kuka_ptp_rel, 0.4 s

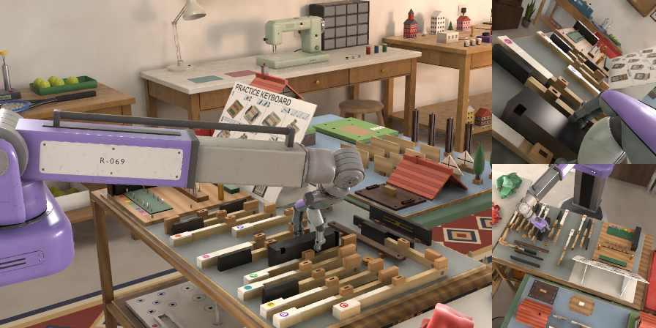R joints 14 81 198 35 -94 -111, 674 -48 55, 0 0 -100, -10 99 0, 52, tips 15 14 122, 24 81 123, 7 81 123, -9 31 78, -18 32 70. Torso joints 687. Base. Camera -64 -1280 714, 41 86 -31, 90 -44 -4

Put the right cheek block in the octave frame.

PTP_REL {A1 0.01, A2 -0.06, A3 0.3, A4 -0.01, A5 0.04, A6 -0.05}
GRIP(41.9)
SET_thumb({thumb_x -0.2, thumb_y 5.2, thumb_z 0.0})
SET_index({index_x 0.0, index_y -5.3, index_z 0.0})
SET_middle({middle_x 0.0, middle_y -6.1, middle_z 0.0})
